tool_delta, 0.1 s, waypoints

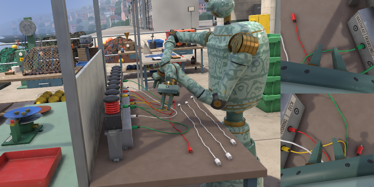R 84 450 1914, -30 82 49, 86 1 52, 27. L 99 437 1352, -27 83 -49, -88 -1 48, 27. Base. Camera 593, -2 25 97, 100 7 0

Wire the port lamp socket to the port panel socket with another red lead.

R440588522475499534500 L531412563520501472500 B500500500
